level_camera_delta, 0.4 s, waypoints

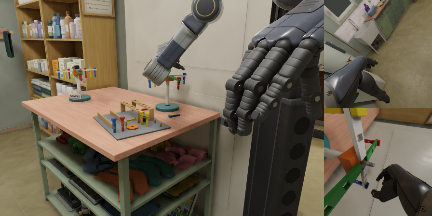R 111 172 1429, 75 52 42, -49 -1 87, 16, tips 15 25 125, 16 69 125, 6 43 74, -10 40 66, -21 39 59. L 134 86 267, 0 100 0, 96 0 27, 96, tips 15 12 123, 21 -106 124, 4 -106 125, -13 -107 122, -28 -104 102. Base. Camera 1215, 0 28 96, 100 0 0

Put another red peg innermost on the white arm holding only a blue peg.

R501493500500500500501t500499500i500500500m500500500r500500500l500500500 L500500500500500500500 B500500500
